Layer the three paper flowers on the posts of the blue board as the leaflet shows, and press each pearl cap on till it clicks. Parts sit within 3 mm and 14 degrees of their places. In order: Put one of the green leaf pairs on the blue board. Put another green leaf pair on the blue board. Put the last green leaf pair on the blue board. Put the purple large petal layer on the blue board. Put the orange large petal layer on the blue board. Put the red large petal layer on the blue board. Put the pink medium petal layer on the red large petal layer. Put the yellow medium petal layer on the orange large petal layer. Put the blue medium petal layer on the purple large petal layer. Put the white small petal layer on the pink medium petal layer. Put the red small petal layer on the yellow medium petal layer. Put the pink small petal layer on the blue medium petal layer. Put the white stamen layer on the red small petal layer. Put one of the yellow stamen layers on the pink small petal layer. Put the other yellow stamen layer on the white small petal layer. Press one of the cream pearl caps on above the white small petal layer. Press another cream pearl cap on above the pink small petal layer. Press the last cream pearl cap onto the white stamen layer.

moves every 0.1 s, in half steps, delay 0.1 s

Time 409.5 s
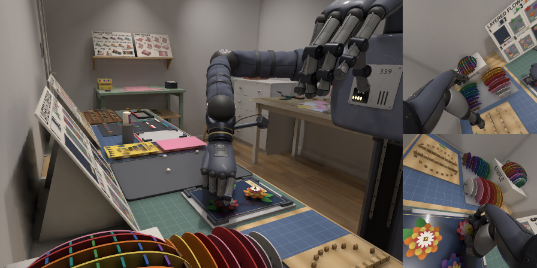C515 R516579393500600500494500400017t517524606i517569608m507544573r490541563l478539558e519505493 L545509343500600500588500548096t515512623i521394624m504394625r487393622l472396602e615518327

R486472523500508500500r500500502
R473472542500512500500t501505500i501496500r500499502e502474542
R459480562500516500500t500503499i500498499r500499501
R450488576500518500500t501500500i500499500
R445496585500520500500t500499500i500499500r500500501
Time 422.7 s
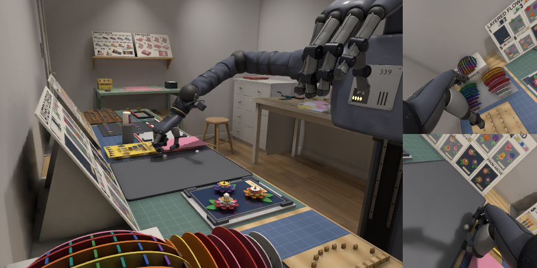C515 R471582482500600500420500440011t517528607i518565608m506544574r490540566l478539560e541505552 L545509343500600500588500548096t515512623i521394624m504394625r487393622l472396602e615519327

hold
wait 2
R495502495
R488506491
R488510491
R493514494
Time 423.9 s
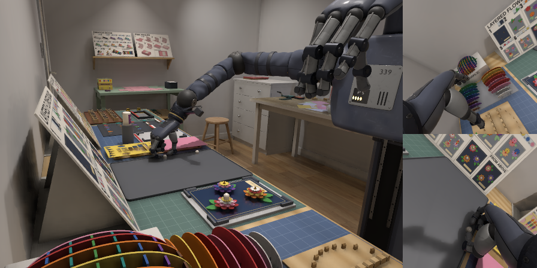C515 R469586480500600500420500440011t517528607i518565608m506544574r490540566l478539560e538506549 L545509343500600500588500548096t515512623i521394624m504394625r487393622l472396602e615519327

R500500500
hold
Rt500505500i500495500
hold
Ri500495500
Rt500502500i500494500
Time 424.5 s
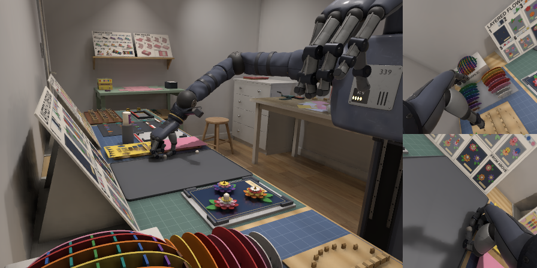C515 R469587480500600500420500440004t517533607i518561608m506544574r490540566l478539560e538506548 L545509343500600500588500548096t515512623i521394624m504394625r487393622l472396602e615519327

Ri501494500
Rt500502499i500497499
R500496500t501500498m500500499r500500499l500500499
R500488500t501501498i501498498m500500497r500500497l501500497
R502474499
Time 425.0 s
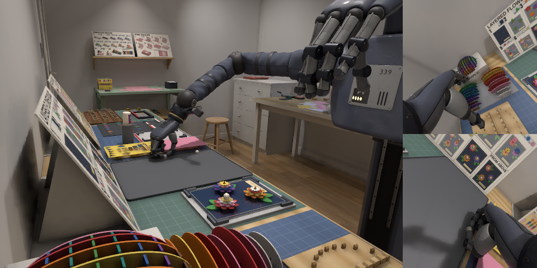C515 R469586480500600500420500440003t517533606i518557608m506544574r490540566l478539559e538506549 L545509343500600500588500548096t515512623i521394624m504394625r487393622l472396602e615519327

R505458495t500503499i501496498m500500497r500500497l501500497
R516450479m500500497r500500497l500500497
R530450454i500497499m500500497
R544462433m500500497r500501497l500501498
R556480417e480484474
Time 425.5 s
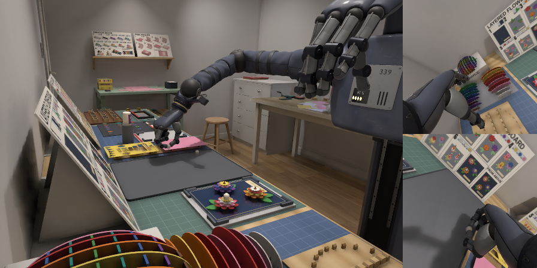C515 R476574471500600500420500440002t518534606i519557608m506544568r490540561l479539555e539503549 L545509343500600500588500548096t515512623i521394624m504394625r487393622l472396602e615519327

R562494413
R562498411
R562502411
R562500411
R562500411e463496435
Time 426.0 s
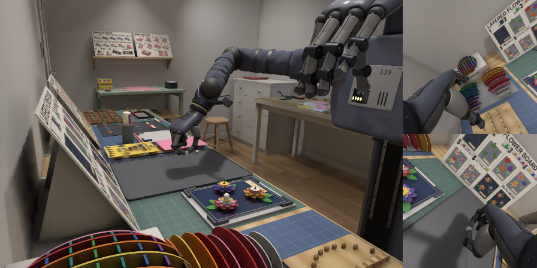C515 R493573446500600500420500440001t518534606i518557608m506544567r490541560l479540554e530501537 L545509343500600500588500548096t515512623i521394624m504394625r487393622l472396602e615519327

R562500411e464492425
R565500409e466496417
R562502411e469500412
R558504418
R549506430
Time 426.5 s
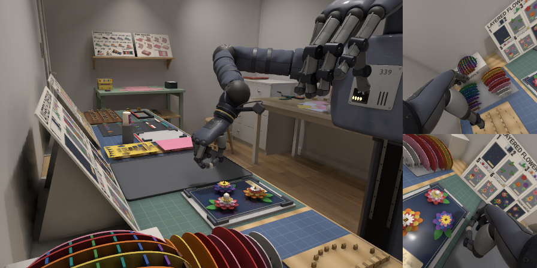C515 R509573424500600500420500440001t518534606i518557608m506544567r490541560l479540554e523500519 L545509343500600500588500548096t515512623i521394624m504394625r487393622l472396602e615518327

R536508447
R523510469
R512510486
R503506495
hold
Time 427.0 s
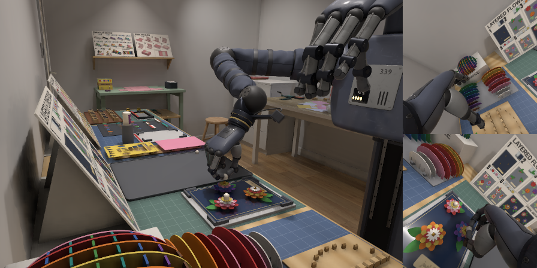C515 R516576414500600500420500441001t518534606i518557608m506544567r490541560l479540554e520503505 L545509343500600500588500548096t515512623i521394624m504394625r487393622l472396602e615518327

hold
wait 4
R500502502
hold
R500502502
hold
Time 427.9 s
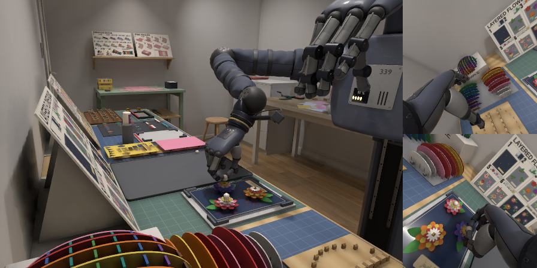C515 R516576414500600500420500440001t518534606i518557608m506544567r490541560l479540554e520503505 L545509343500600500588500548096t515512623i521394624m504394625r487393622l472396602e615518327

R500504500
R500508500
R500512500
R500510500e500496494
R500506500e500494494
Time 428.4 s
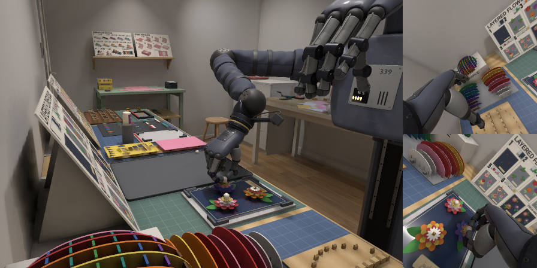C515 R516579414500600500420500440001t518534606i518557608m506544567r490541560l479540554e520504504 L545509343500600500588500548096t515512623i521394624m504394625r487393622l472396602e615518327

hold
hold
Rt500501500i501496498m500500499r500501499
Rt500503499i501495497
R500506500t501506498i502492496l500501499
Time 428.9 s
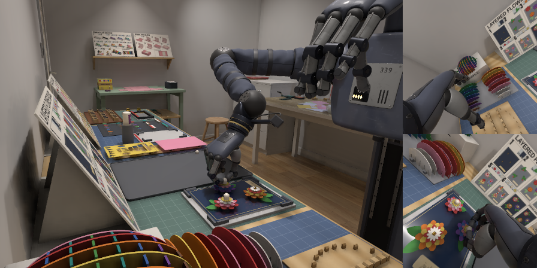C515 R516579414500600500420500440001t518534606i519557608m506544567r490541559l479540554e520504504 L545509343500600500588500548096t515512623i521394624m504394625r487393622l472396602e615518327

R500510500t501508496i502490495m500501498r500501498
R502512500l500501498
R502512500m500501497r499501498
hold
hold
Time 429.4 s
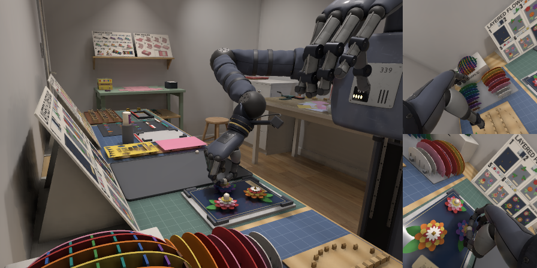C515 R516579414500600499420499441002t517534606i520557608m506545564r490543557l478541552e520504504 L546509343500600500588500548096t515512623i521394624m504394625r487393622l472396602e615518327

hold
hold
hold
hold
hold
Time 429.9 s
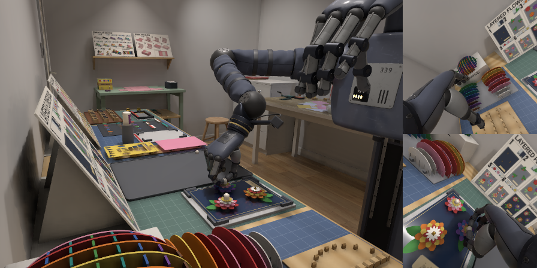C515 R516579414500600499420499441002t517534606i520557608m506545563r489543557l478541552e520504504 L546509343500600500588500548096t515512623i521394624m504394625r487393622l472396602e615518327

hold
R498500500500500500500
hold
hold
hold
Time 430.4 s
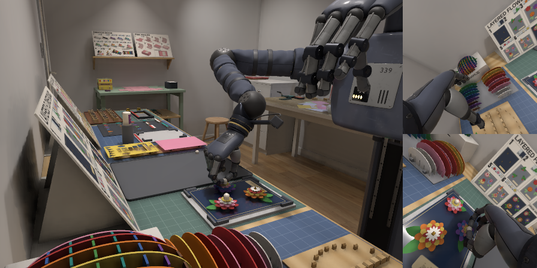C515 R516579414500600499420499440002t517534606i520556608m506545563r489543557l478541552e520504505 L545509343500600500588500548096t515512623i521394624m504394625r487393622l472396602e615518327

R500500500
Rt503508496i500491494r500500499l500501499
hold
hold
Rt501506497i501493496
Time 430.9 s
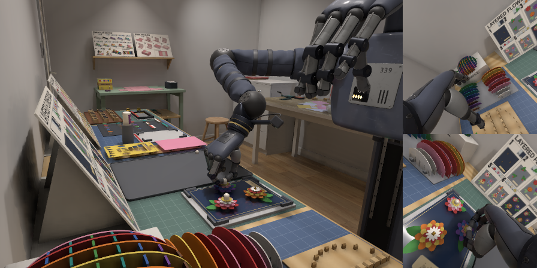C515 R516579414500600499420499440002t518534607i518556608m506545563r490543556l478542551e520504504 L545509343500600500588500548096t515512623i521394624m504394625r487393622l472396602e615518327

Rt500502499i501498499
Rt499499500i500501500
Rt499497500i500502500
Rt499496500i500504500
Rt500495500i500505500m500500501r500500501l500499501
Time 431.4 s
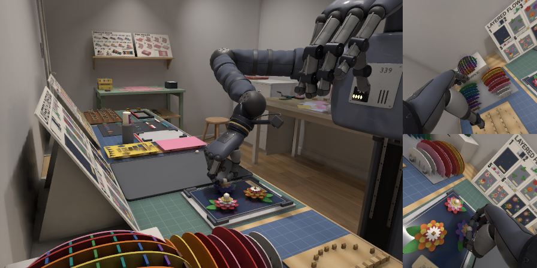C515 R516579414500600499420499441006t517531607i519559608m506545563r490543556l478542551e520504504 L545509343500600500588500548096t515512623i521394624m504394625r487393622l472396602e615518327

Ri499507500m500499505r500500503l501498503
Rt500499500m500498507r500499503l501498506
R500498500i499502500m500499508r500498506l501499503
R502494500t500501500m500500506r500499504l501498503
R501486504502500500500r500501504l501499503
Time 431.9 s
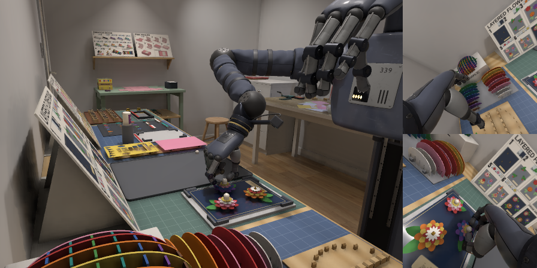C515 R516579414500600499420499441011t517528607i517565608m506543572r490541562l478540556e520504505 L545509343500600500588500548096t515512623i521394624m504394625r487393622l472396602e615518327

R496476522m500500502r500500502
R491472543r500500502
R488480571l500500502
R483490591r500499501e525490595
R482496603r500499501l500500501e536494608
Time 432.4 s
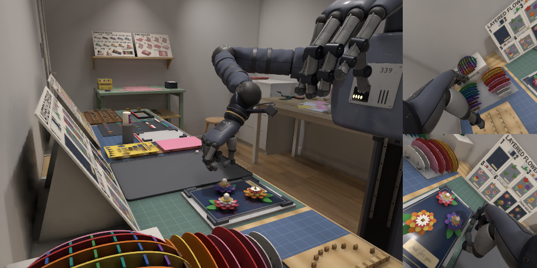C515 R513573429499600500420500441010t517529607i517565608m506543574r490541565l479539560e523501521 L545509343500600500588500548096t515512623i521394624m504394625r487393622l472396602e615518327

R481498605r500499501e546502609
R481500605500498498500e556506605
R479500604e563508599
R479500604e571508595
R481500605
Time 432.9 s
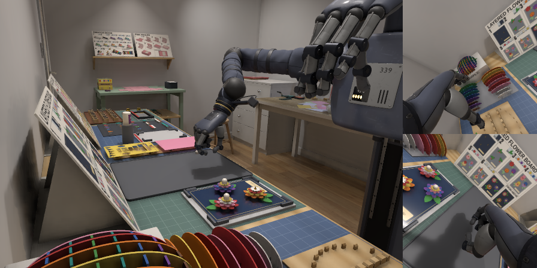C515 R508573455500600500420500440010t517529607i517565608m506543574r490540566l479539560e535502545 L545509343500600500588500548096t515512623i521394624m504394625r487393622l472396602e615518327

R481500605
R481502605
R479504604
R480510600
R483524582
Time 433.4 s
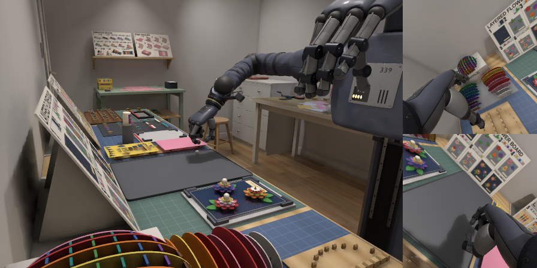C515 R502574484500600500420500440010t517529607i517565608m506543574r490540566l479539560e558507566 L545509343500600500588500548096t515512623i521394624m504394625r487393622l472396602e615518327

R489536559
R494534531
R497526512
R500514502
hold
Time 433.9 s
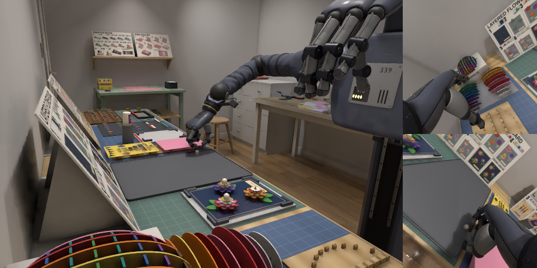C515 R500582495500600500420500440010t517529607i517565608m506543574r490540566l479539560e566508571 L545509343500600500588500548096t515512623i521394624m504394625r487393622l472396602e615518327

hold
R500500500
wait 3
R495504495
R488506491
R488510491
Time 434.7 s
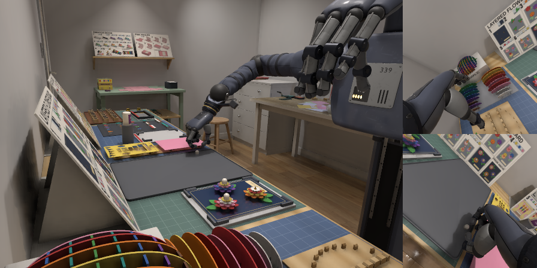C515 R499582495500600500420500440010t517529607i517565608m506543574r490540566l479539560e565508570 L545509343500600500588500548096t515512623i521394624m504394625r487393622l472396602e615518327

R493512494
R497514497
R500516500
R500512500
R500508500
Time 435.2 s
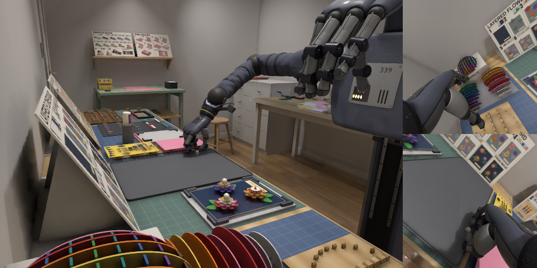C515 R498586493500600500420500440010t517529607i517565608m506543574r490540566l479539560e561508568 L545509343500600500588500548096t515512623i521394624m504394625r487393622l472396602e615518327

hold
hold
hold
R500500500t500505500i501495500
hold
Ri500495500
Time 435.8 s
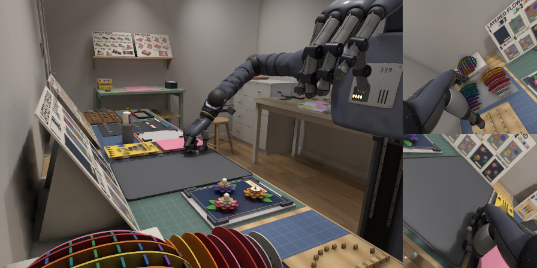C515 R497587493500600500420500440007t517531607i518563608m506543574r490540566l479539560e561508568 L545509343500600500588500548096t515512623i521394624m504394625r487393622l472396602e615518327

Rt500502500i500495500
Ri500495500
Ri500499500
R500496500t500500498i500498498l500500499
R500488500t501501498i501498498m500500497r500500497l501500497
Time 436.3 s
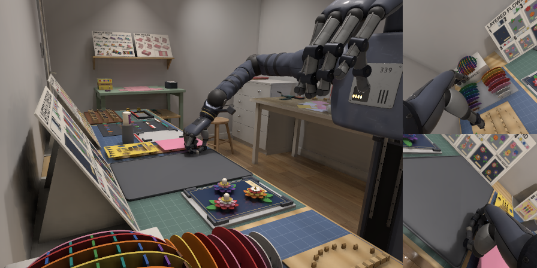C515 R497587493500600500420500440002t517533607i518558609m507543574r490540566l479539560e561508568 L545509343500600500588500548096t515512623i521394624m504394625r487393622l472396602e615518327

R500472498t501502498i501496498
R504456493m500500497r500500497
R510450476m500500497r500500497l500500498
R521452450m500500497l500501498
R532464424m500500497r500501498
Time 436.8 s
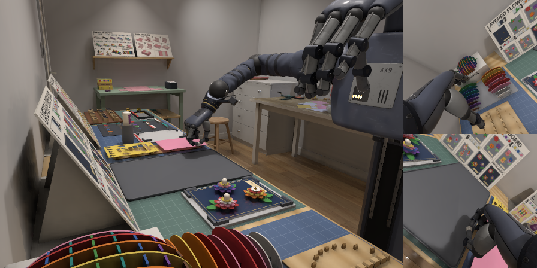C515 R499577489500600500420500440001t518534606i519557608m507544569r490540562l479539556e562508569 L545509343500600500588500548096t515512623i521394624m504394625r487393622l472396602e615518327

R538482409r500501498l500501498
R540494401
R543498397e423486439
R543500397e420484426
R543500397e419484415
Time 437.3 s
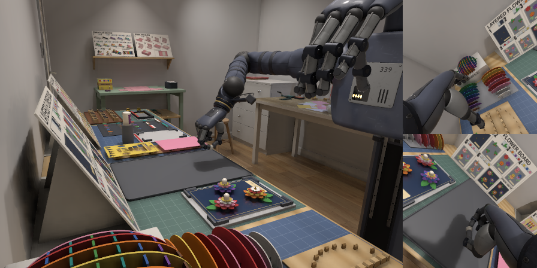C515 R511573461500600500420500440001t518534606i519557608m507544567r490541559l478540554e542504553 L545509343500600500588500548096t515512623i521394624m504394625r487393622l472396602e615518327

R542500399
R544500400
R545500398e438500389
R543500397e447498379
R540500399e459502380
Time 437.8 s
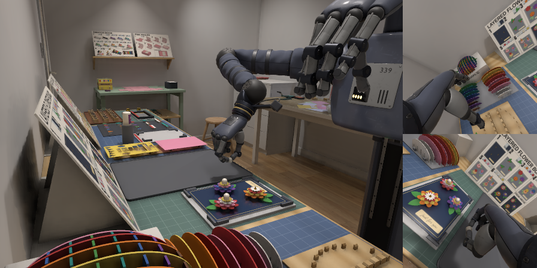C515 R524573433500600500420500440001t518534606i519557608m507544567r490541559l478540554e524503523 L545509343500600500588500548096t515512623i521394624m504394625r487393622l472396602e615518327

R542500399e470508377
R540502407e479506387
R535506420e490506404
R527510443
R515512465
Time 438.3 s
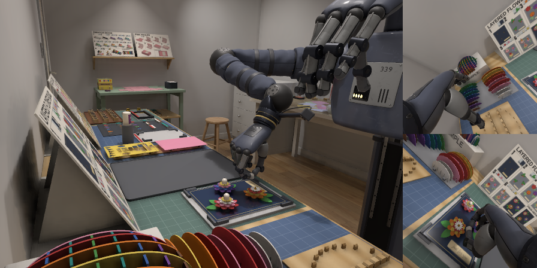C515 R534575409500600501420500440001t518534606i519557608m507544567r490541559l478540554e519505495 L546509342500600500588500548096t515512623i521394624m504394625r487393622l472396602e615518327

R506510483
R503506495
hold
R500500500
hold
hold
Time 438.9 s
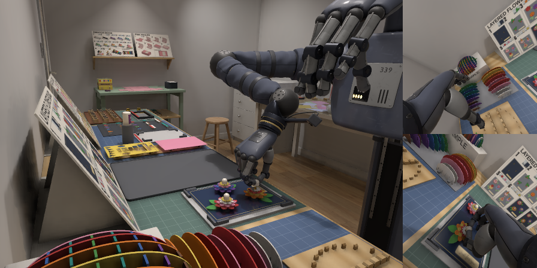C515 R535576407500600500420500440001t518534606i519557608m507544567r490541559l478540554e519506492 L545509343500600500588500548096t515512623i521394624m504394625r487393622l472396602e615518327

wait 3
R498502501500502500500
hold
R498502501
R498504501
R500508500
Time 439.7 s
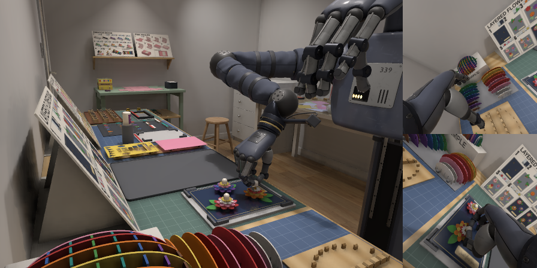C515 R534577407500600500420500441001t518534606i519557608m507544567r490541559l478540554e519507492 L545509343500600500588500548096t515512623i521394624m504394625r487393622l472396602e615518327

R500510500
R500510500
R500506500
R500502500t499501500m500501499r500501499
hold
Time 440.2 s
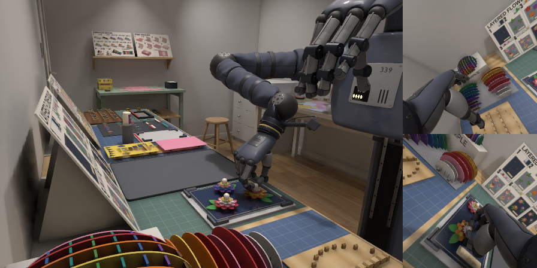C515 R534579407500600500420500441001t518534606i519557608m507544567r490541559l478540554e519508492 L546509343500600500588500548096t515512623i521394624m504394625r487393622l472396602e615518327

hold
R500502500t500503499i501495498
R500506500t500506497i501493496l500501500
R500512500t500508496i501491495m500500498r500501499l500501499
R500514500r500501498l500501498
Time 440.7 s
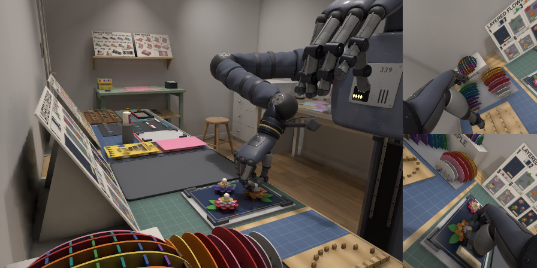C515 R534579407500600500420500441002t518534606i518557607m507545566r490542558l478541553e519509492 L546509343500600500588500548096t515512623i521394624m504394625r487393622l472396602e615518327

Rm500500497
hold
Rr499501499
hold
hold
hold
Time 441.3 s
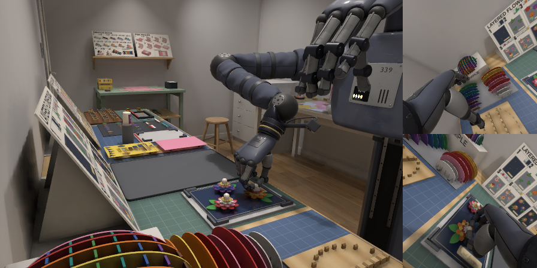C515 R535579407500600500420500441002t518534606i518557607m507544563r490543556l478541551e519509492 L546509343500600500588500548096t515512623i521394624m504394625r487393622l472396602e615518327

R498502500500500500500
hold
hold
R498502500
hold
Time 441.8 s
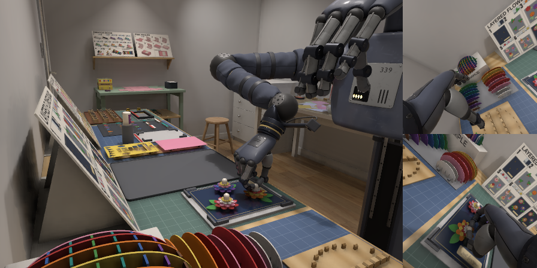C515 R535579407500600500420500440002t518534606i518557608m507544563r489543556l478541551e519509492 L546509343500600500588500548096t515512623i521394624m504394625r487393622l472396602e615518327

R500500500
hold
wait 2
Rt500505497i501494497
Rt500501500i500499500
Rt500499500i500501500
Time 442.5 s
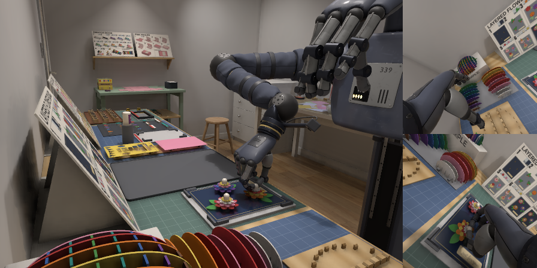C515 R535579407500600500420500441002t518534606i518557608m507544563r489543556l478541551e519509492 L545509343500600500588500548096t515512623i521394624m504394625r487393622l472396602e615518327

Rt500497500i500503500
Rt500495501i499504499
Rt500494501i499507500m500500502r500499501l500499501
Rt500497500m500499506r500500503l501499504
R500500500t500500499m500498507r500499504l500499503
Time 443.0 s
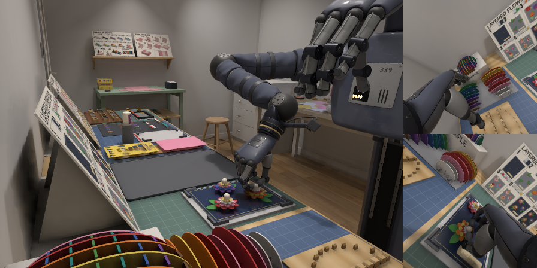C515 R534579407500600500420500441009t518529607i518562607m507544563r490543556l478541552e519509492 L545509343500600500588500548096t515512623i521394624m504394625r487393622l472396602e615518327

R500498500t499496500i499506500m500499507l501498504
R500494500t498488502i498514500m500500505r501497504l501498503
R500482500t497487505i498516505m500501504r500498504l501499503
R500462502t498489504r500499505
R500440502r500500502l500500502
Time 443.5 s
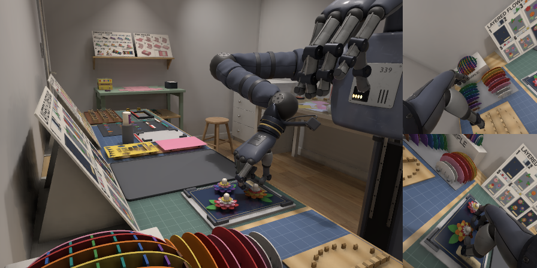C515 R535576407500600500420500440030t515516610i515580611m507543574r490540563l479538558e519507493 L545509343500600500588500548096t515512623i521394624m504394625r487393622l472396602e615518327

R499424504t500497501r500500502e501452511
R500416515l500501501e502444523
R500414531e504450542
R497426551e507460562
R497454576e512478584
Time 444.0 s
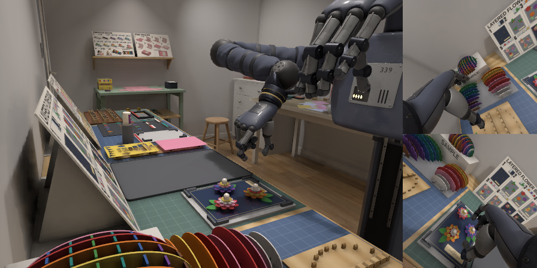C515 R534555412500600499420499440036t515512612i515582613m507544574r490540566l478539559e520494503 L545509342500600500588500548096t515512623i521394624m504394625r487393622l472396602e615518327

R496478586e517492595
R497492578e519502587
R497498561e519504571
R498500541
R500502525
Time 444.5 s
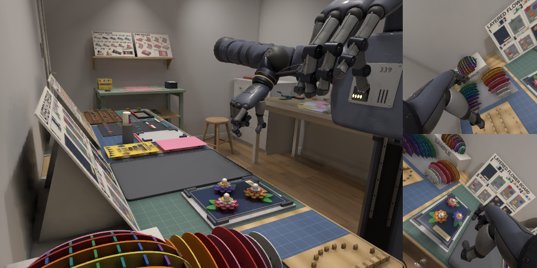C515 R533550432499600499420499441036t515512612i515582613m507544574r490540566l478539559e525494524 L545509343500600500588500548096t515512623i521394624m504394625r487393622l472396602e615518327

hold
R499500504
hold
hold
hold
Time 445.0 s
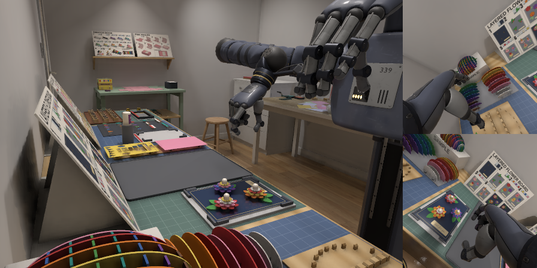C515 R533550434500600500420500441036t515512612i515582613m507544574r490540566l478539559e525494526 L545509343500600500588500548096t515512623i521394624m504394625r487393622l472396602e615518327

hold
hold
hold
hold
hold
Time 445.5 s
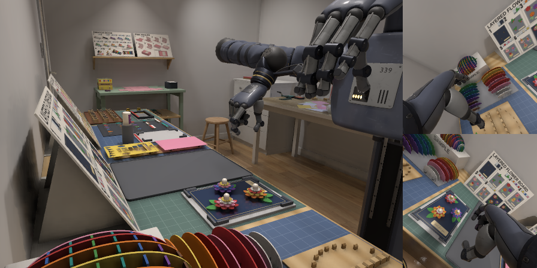C515 R533550434500600500420500441036t515512612i515582613m507544574r490540566l478539559e525494526 L545509343500600500588500548096t515512623i521394624m504394625r487393622l472396602e615518327

hold
hold
hold
hold
hold
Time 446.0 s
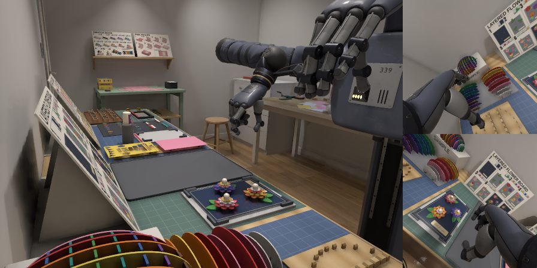C515 R533550434500600500420500441036t515512612i515582613m507544574r490540566l478539559e525494526 L545509343500600500588500548096t515512623i521394624m504394625r487393622l472396602e615518327

done
